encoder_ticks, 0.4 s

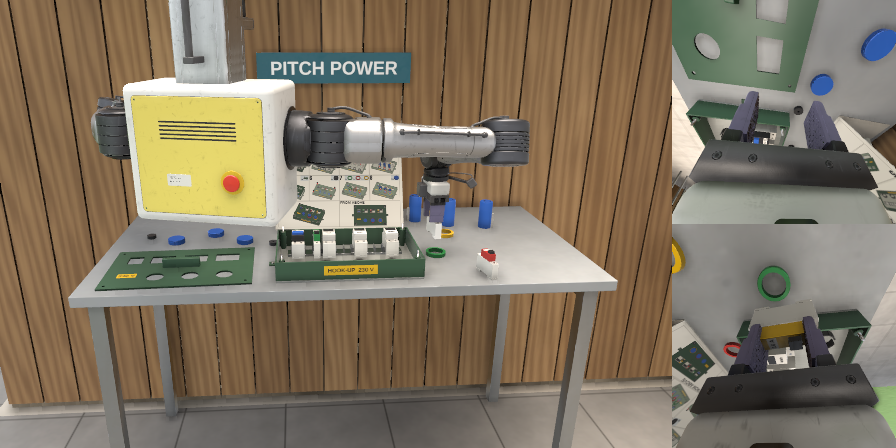R joints 86 78 -102 109 84 -75 -76, 427 -454 128, 0 0 -100, -95 -31 0, 45. L joints 89 38 -103 135 79 -81 22, 339 120 158, 0 0 -100, 97 25 0, 58. Torso joints 366. Base. Camera -1077 -449 614, 93 17 -33, 18 -98 0
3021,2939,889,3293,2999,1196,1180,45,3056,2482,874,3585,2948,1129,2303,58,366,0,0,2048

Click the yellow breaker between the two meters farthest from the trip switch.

3060,2844,903,3424,2999,1135,1426,35,3054,2482,872,3584,2945,1130,2303,58,367,0,0,2048
